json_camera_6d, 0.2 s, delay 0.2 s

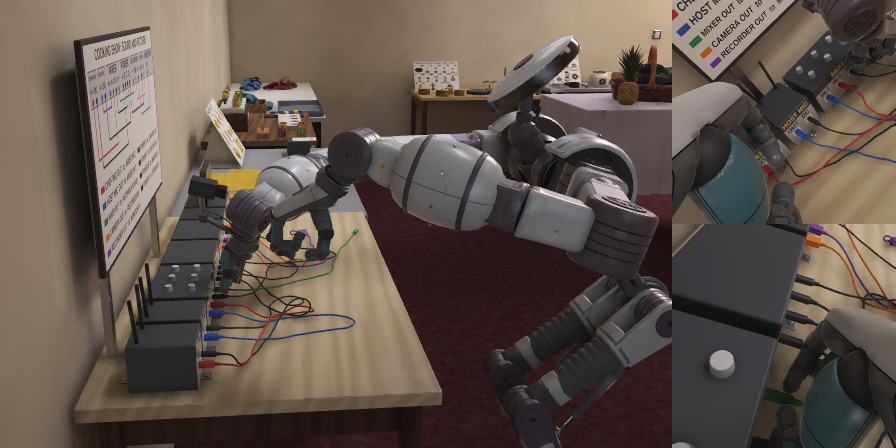R -269 166 1699, -28 95 12, 2 -12 99, 5, tips 23 41 133, 26 77 135, 9 55 85. L -69 70 1342, 0 95 30, 96 8 -27, 7, tips 24 -38 133, 26 -78 136, 8 -54 93. Base. Camera 702, 0 -95 -30
{"right": {"position": [-0.269, 0.166, 1.699], "rotation": [-0.961, -0.276, -0.013, 0.021, -0.121, 0.992], "gripper": 0.005, "thumb": [0.023, 0.041, 0.133], "index": [0.026, 0.077, 0.135], "middle": [0.009, 0.055, 0.085]}, "left": {"position": [-0.069, 0.070, 1.342], "rotation": [0.286, -0.291, 0.913, 0.958, 0.084, -0.273], "gripper": 0.007, "thumb": [0.024, -0.038, 0.133], "index": [0.026, -0.078, 0.136], "middle": [0.008, -0.054, 0.093]}, "base": [0.000, 0.000, 0.000]}

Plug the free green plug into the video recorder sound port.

{"right": {"position": [-0.268, 0.160, 1.698], "rotation": [-0.961, -0.276, -0.013, 0.021, -0.121, 0.992], "gripper": 0.006, "thumb": [0.024, 0.040, 0.133], "index": [0.026, 0.077, 0.135], "middle": [0.009, 0.054, 0.093]}, "left": {"position": [-0.068, 0.071, 1.349], "rotation": [0.286, -0.295, 0.912, 0.958, 0.083, -0.274], "gripper": 0.011, "thumb": [0.024, -0.035, 0.133], "index": [0.026, -0.081, 0.136], "middle": [0.008, -0.054, 0.093]}, "base": [0.000, 0.000, 0.000]}
